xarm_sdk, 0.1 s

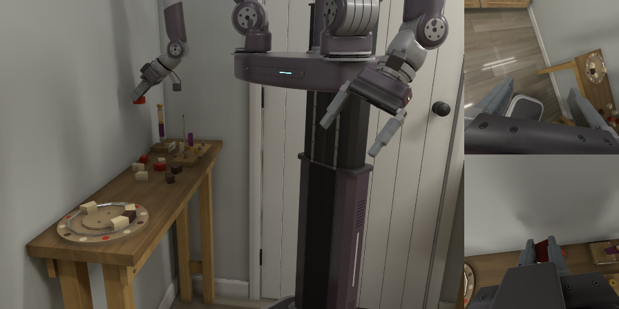R 338 -485 264, 52 -49 -70, -69 -73 0, 24. L 270 373 283, 55 -21 -81, 20 -91 37, 94. Base. Camera 845 806 463, -55 -78 -30, -81 58 -1
right.set_servo_cartesian([338.0, -484.8, 264.3, -179.7, -45.5, -43.6])
right.set_gripper_position(216)
left.set_servo_cartesian([270.4, 373.4, 283.3, 155.6, -27.2, 24.2])
left.set_gripper_position(850)
base.move(0.0, 0.0, 0.0)

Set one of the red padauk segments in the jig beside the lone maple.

right.set_servo_cartesian([378.4, -444.4, 264.6, -179.4, -46.0, -35.3])
right.set_gripper_position(0)
left.set_servo_cartesian([270.4, 373.6, 283.3, 155.6, -27.2, 24.2])
